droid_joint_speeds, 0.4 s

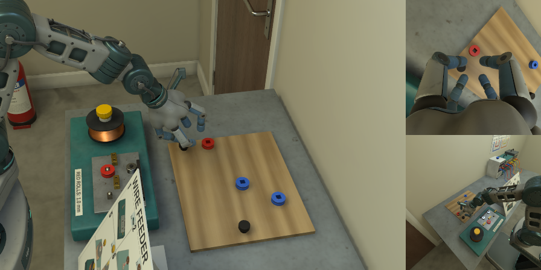R joints -72 63 17 115 -3 17 103, 581 251 90, 49 13 -86, 0 -99 -14, 43, tips 0 -31 157, 31 0 158, 0 31 157, -31 0 157. Torso joints 583. Base. Camera 397 -698 959, 17 72 -67, 98 -21 2

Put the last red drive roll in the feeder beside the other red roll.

[0.38, -0.51, 0.48, -0.84, 0.03, 0.83, 0.14, 0.73, 0.000, 0.000, 0.000, 0.000, 0.000, 0.000, 0.000, 0.000, 0.000, 0.000, 0.000, 0.000, 0.000, 0.000, 0.000, 0.000]
